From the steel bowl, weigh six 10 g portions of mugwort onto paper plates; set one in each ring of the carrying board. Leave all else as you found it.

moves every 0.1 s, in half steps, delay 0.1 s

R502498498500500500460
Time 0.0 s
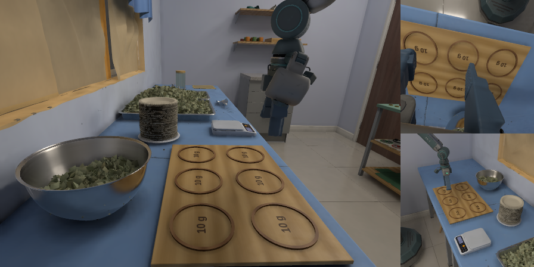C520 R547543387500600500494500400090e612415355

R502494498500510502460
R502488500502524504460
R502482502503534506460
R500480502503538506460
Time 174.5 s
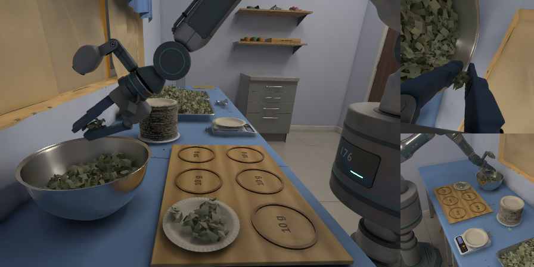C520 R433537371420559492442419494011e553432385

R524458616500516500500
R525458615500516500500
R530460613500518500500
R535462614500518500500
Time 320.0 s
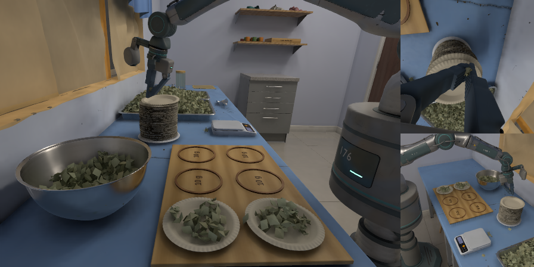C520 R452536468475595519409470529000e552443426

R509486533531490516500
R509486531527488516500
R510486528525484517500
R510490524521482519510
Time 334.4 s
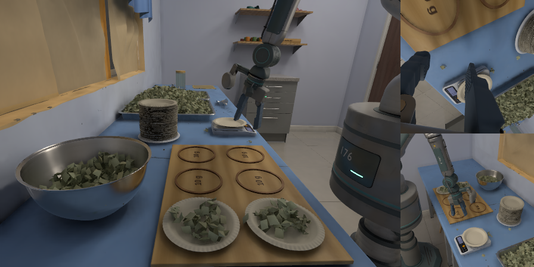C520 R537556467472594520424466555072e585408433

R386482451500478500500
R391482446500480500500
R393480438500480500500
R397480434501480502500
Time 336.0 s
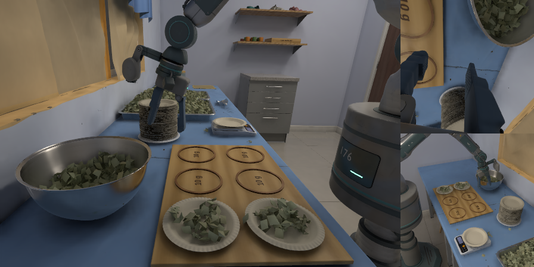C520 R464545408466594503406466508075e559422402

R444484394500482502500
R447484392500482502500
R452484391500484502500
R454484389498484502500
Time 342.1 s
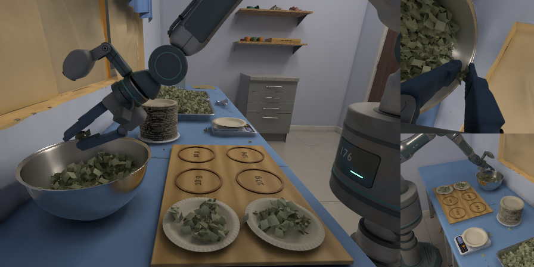C520 R432540362420559488441419492013e551435381

hold
hold
hold
hold
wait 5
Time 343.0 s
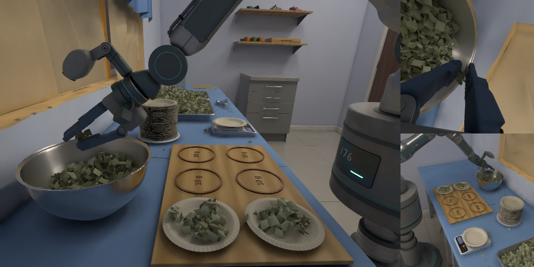C520 R432540362420559488441419492013e551435381

hold
hold
hold
hold
hold
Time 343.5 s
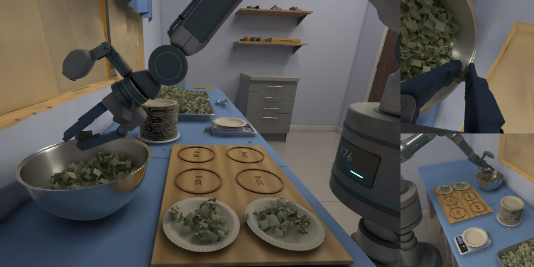C520 R432540362420559488441419492013e551435381

hold
hold
hold
hold
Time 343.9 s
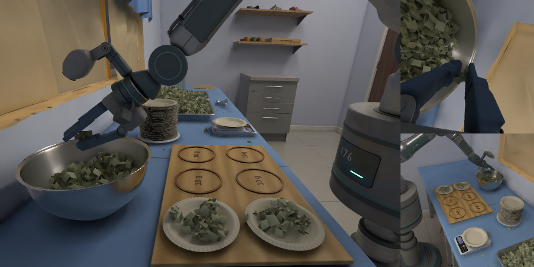C520 R432540362420559488441419492013e551435381

hold
hold
hold
hold
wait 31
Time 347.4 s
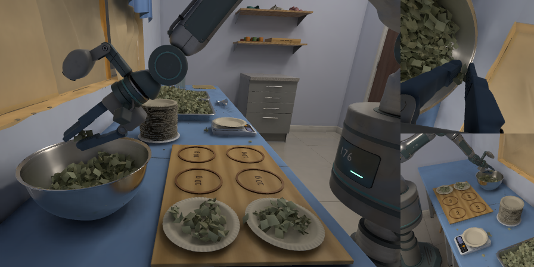C520 R432540362420559488441419492013e551435381

hold
hold
hold
hold
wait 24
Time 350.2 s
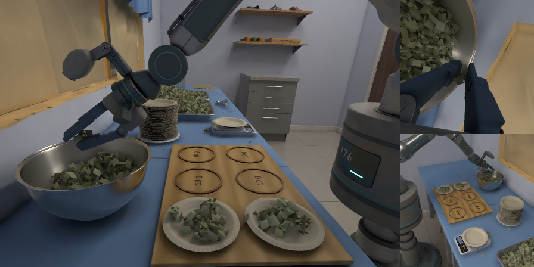C520 R432540362420559488441419492013e551435381

hold
hold
hold
hold
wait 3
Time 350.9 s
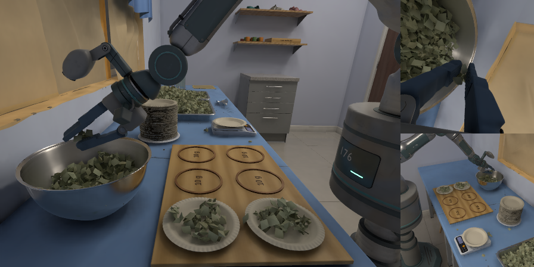C520 R432540362420559488441419492013e551435381

hold
hold
hold
hold
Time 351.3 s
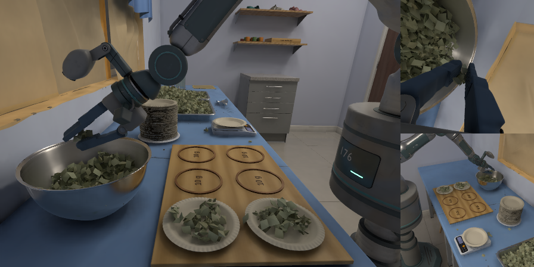C520 R432540362420559488441419492013e551435381

hold
hold
hold
hold
hold
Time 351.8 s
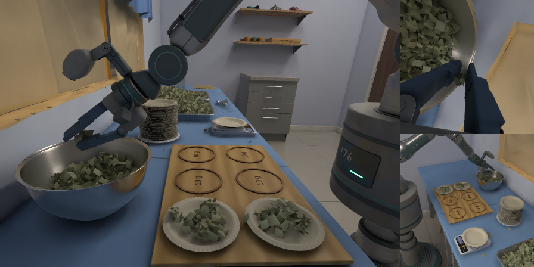C520 R432540362420559488441419492013e551435381

hold
hold
hold
hold
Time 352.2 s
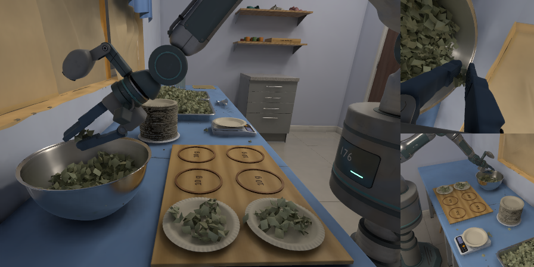C520 R432540362420559488441419492013e551435381

hold
hold
hold
hold
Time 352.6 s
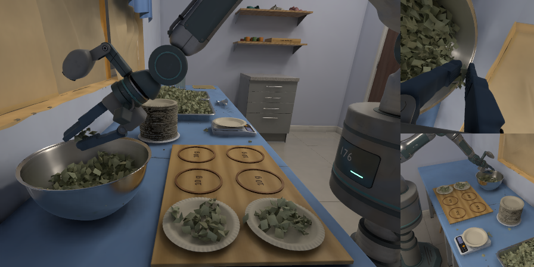C520 R432540362420559488441419492013e551435381

hold
hold
hold
hold
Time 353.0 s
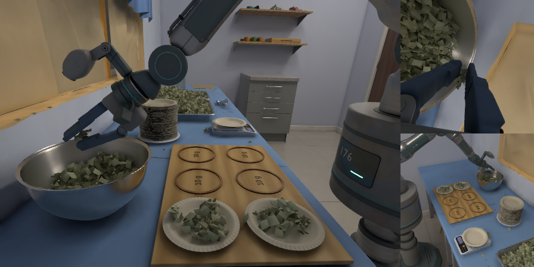C520 R432540362420559488441419492013e551435381

hold
hold
hold
hold
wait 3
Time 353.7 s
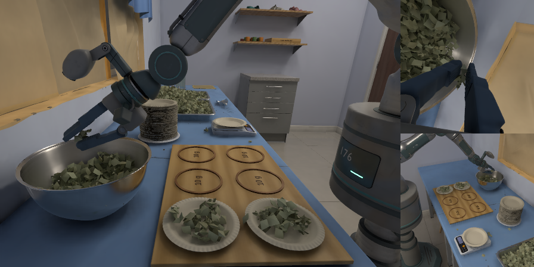C520 R432540362420559488441419492013e551435381

hold
hold
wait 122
R512498502502500488500
R520502503504500474500
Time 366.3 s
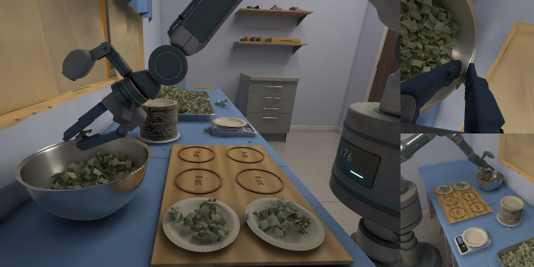C520 R432540362420559488441419492013e551435381

R526500504504500468500
R526504504505500466500
R526502504505500466500
R526502504505500464500
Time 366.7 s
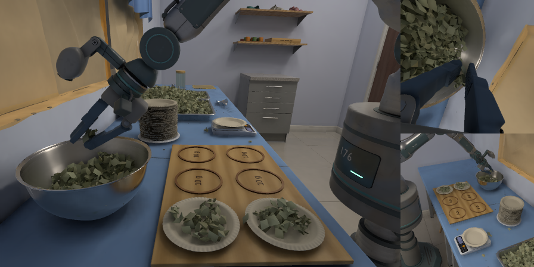C520 R436541362433574490427432489013e552433381

R526502504505500466500
R526502504505500466500
R528502504505500466500
R526504504504502468508
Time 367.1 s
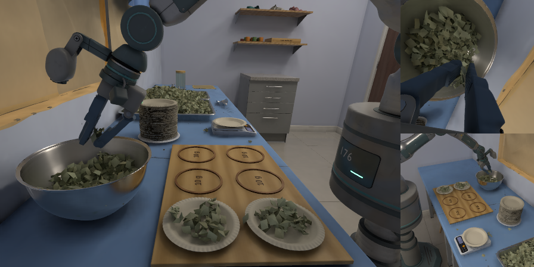C520 R441542363452588493413452487013e551435381

R511508510503514478500
R496512518501528490514
R488516521500538498500
R487514521500540502508
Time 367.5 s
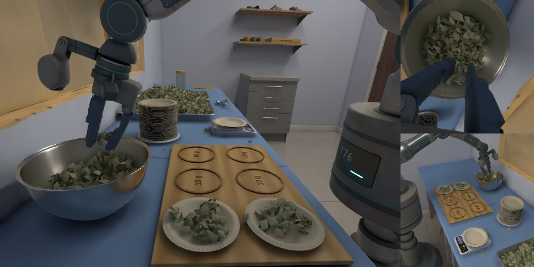C520 R443544365466594498406466495029e549440380

R488514520500540502500
R488514523502540502508
R487516522502540500500
R487516522500538500508
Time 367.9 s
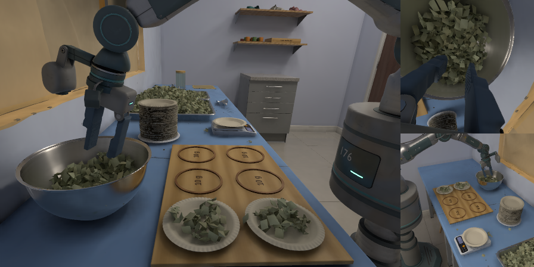C520 R440548369467594507408466521045e546446379

R488516521500538500500
R490516523501538502511
R490516522501540502500
R489518522501540502511
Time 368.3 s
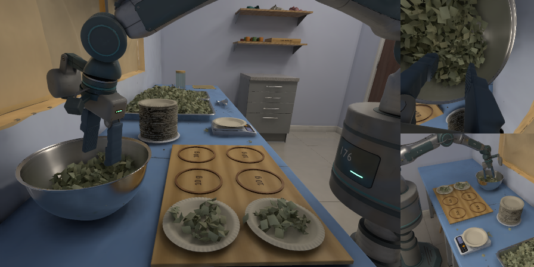C520 R437552373470594516417466545064e543455378

R488522522502538499500
R488530521502536499500
R493544519501534502500
R496558515501528501500
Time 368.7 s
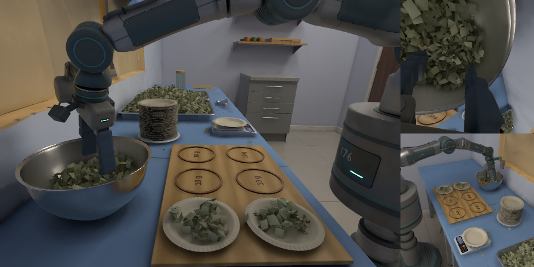C520 R434556377476594523432467565075e540469378

R502566510501516501500
R509572505500506500484e504628501
R512552494e507574495
R519536485500500500469e506508489
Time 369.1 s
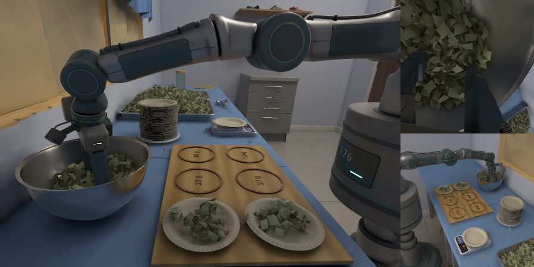C520 R432569379479594527442466574075e539492378

R523514477
R528506476502500501484
R527506475
R527508475500500500482
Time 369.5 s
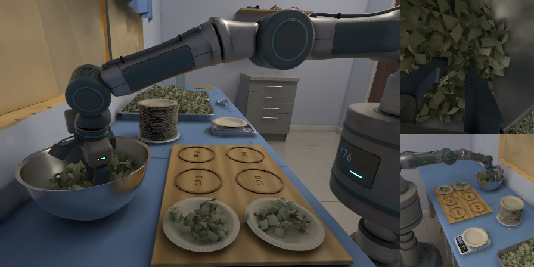C520 R435575375479594527442466574030e539487375

R523512477
R523512477
R517508485
R511498493
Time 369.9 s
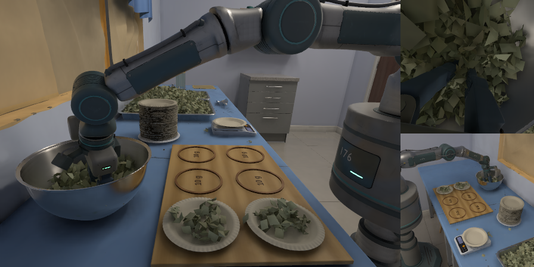C520 R439577370479594527442466574013e540481372

R504470501
R503440502
R503416502
R504418501500498500500
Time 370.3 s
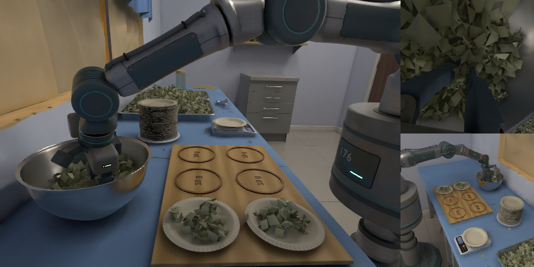C520 R440573369479594527442466574013e540475372

R500436497496486502500
R497460495492474504500
R495474496491466508500
R494478495490464510500
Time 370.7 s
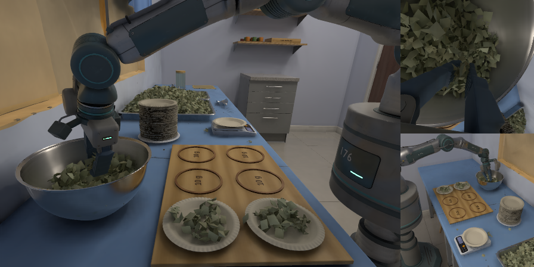C520 R440560369476594523436467569013e542463373

R495476491493464513500
R494476492493466514500
R494476492496468515500
R494476494496468517500
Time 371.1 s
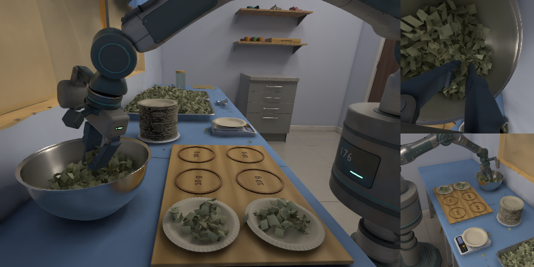C520 R438556367464593511423464553013e544452376

R493474492499468519500
R493474495499470521500
R492476492502472521500
R494476494504472522500
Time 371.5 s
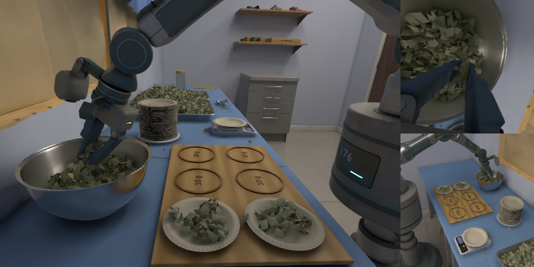C520 R437552365452587501419455536012e547444379

R494476493505474524500
R493474496505474523500
R493474493508476523500
R493474493509476525500
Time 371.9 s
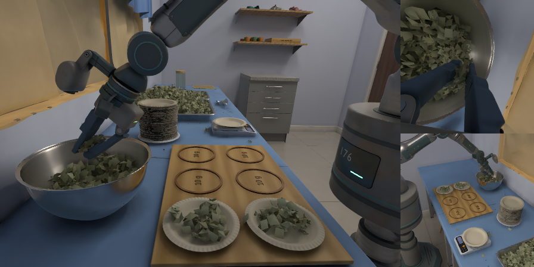C520 R435548364439579493422441519012e549439380

R495474490512478527500
R496476492513480526500
R498482494510488518500
hold
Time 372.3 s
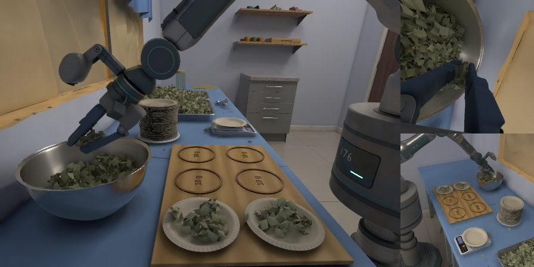C520 R433543363428568489431427503012e551436381

hold
R502498500
hold
R502496500
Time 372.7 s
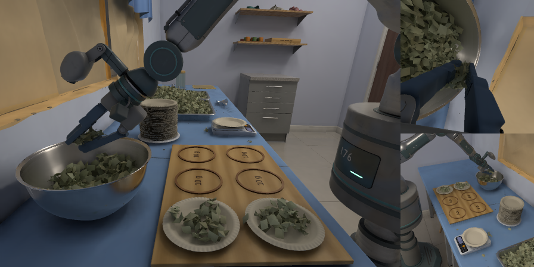C520 R433542362425566489434425500012e551436381

R498488498507494511500
R496480498513488519500
R498484498510490517500
R500490500
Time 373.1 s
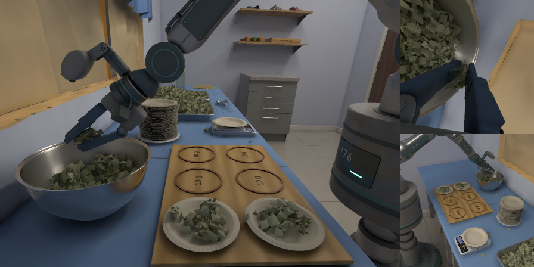C520 R432541362422561488439421494012e551435381

hold
hold
hold
hold
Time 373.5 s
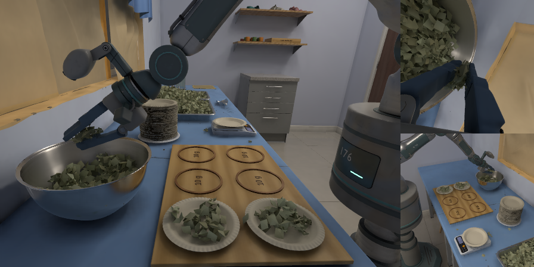C520 R432540362420559488442419492012e551435381

hold
hold
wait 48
R504494513500502500500
R506490529500504500500
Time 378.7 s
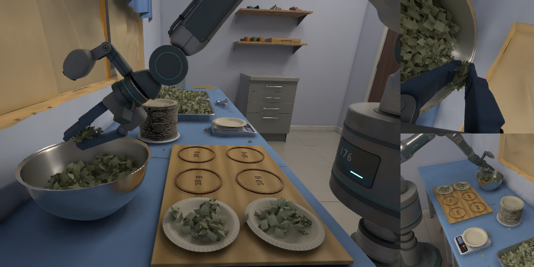C520 R432540362420559488442419492012e551435381

R509484554500508500500
R511478574500510500500
R515474594500512500500
R520470608500514500500
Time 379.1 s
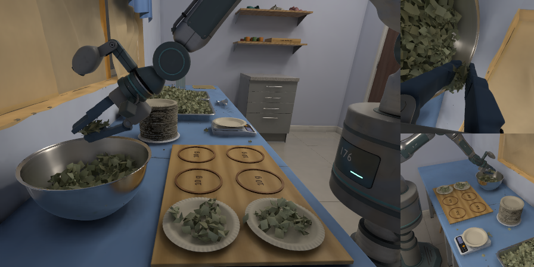C520 R433538371420559492441419494012e553432385

R526470614500516500500
R526468615500516500500
R530470613502516500500
R535472612502518500500
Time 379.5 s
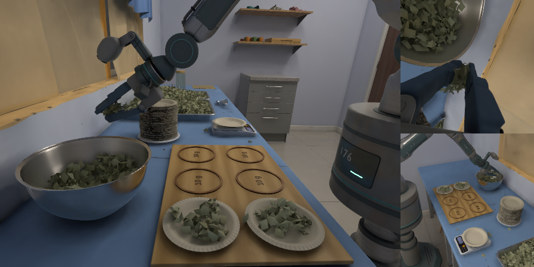C520 R437532393419559499441419500012e556426394

R539478611500518500500
R543482612500518500500
R546488612500518500500
R547492609502518500500
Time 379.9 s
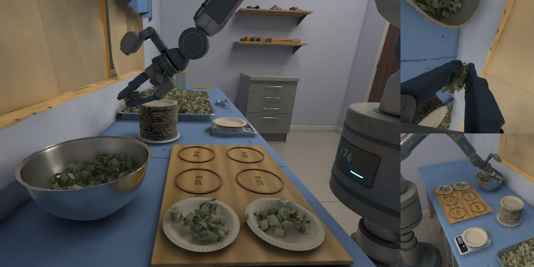C520 R444528415420559509442419507012e561420403

R553496607502518500500
R556498606502518500500
R561496604500518500500
R562496602500518500500
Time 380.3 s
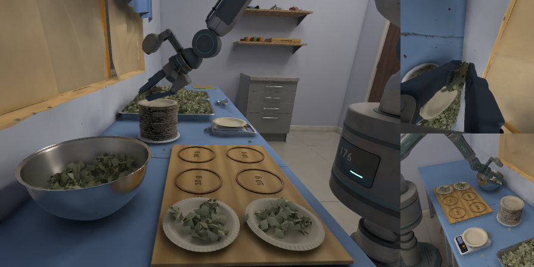C520 R454527437421559518443419514012e566417411

R567498600500520500500
R570498598502520499500
R572496593502518499500
R576496591502518499500
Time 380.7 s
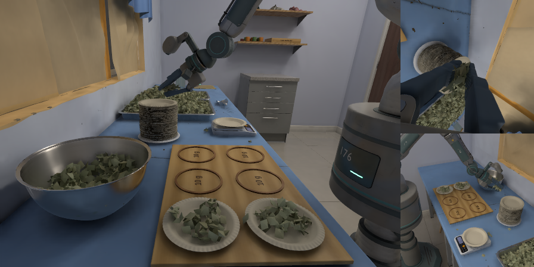C520 R467528457424559528445419521012e571414420

R579496591500520500500
R583498588500520500500
R585504583500520500500
R587512578502520499500
